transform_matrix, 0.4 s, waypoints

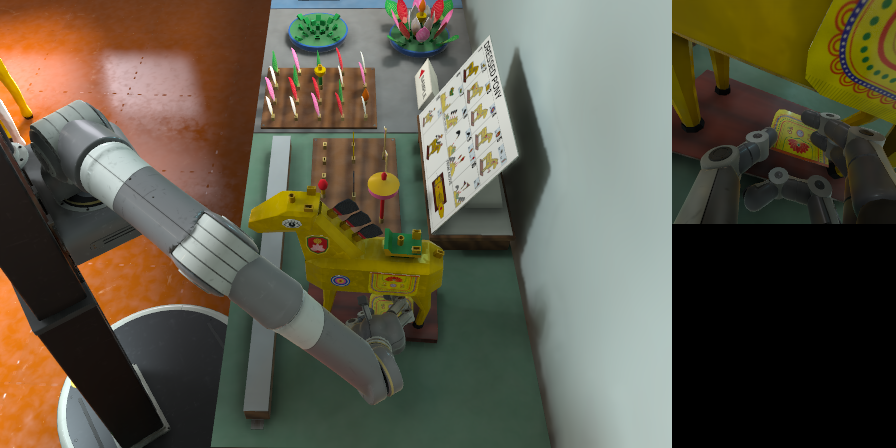R 466 -383 37, 52 63 -57, 85 -47 26, 44, tips 0 -21 178, 30 30 178, 0 47 179, -30 -25 119. Base. Camera -23 -949 1266, 35 52 -78, 82 -57 -1
matrix: 0.104 0.846 0.523 0.466 0.619 -0.467 0.632 -0.383 0.779 0.258 -0.572 0.037; gripper: 0.044; thumb: 0.000 -0.021 0.178; index: 0.030 0.030 0.178; middle: 0.000 0.047 0.179; ring: -0.030 -0.025 0.119
base: 0.000 0.000 0.000

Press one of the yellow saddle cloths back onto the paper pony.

matrix: 0.101 0.843 0.528 0.469 0.622 -0.468 0.628 -0.383 0.776 0.265 -0.572 0.037; gripper: 0.042; thumb: 0.000 -0.021 0.174; index: 0.030 0.031 0.178; middle: 0.000 0.046 0.179
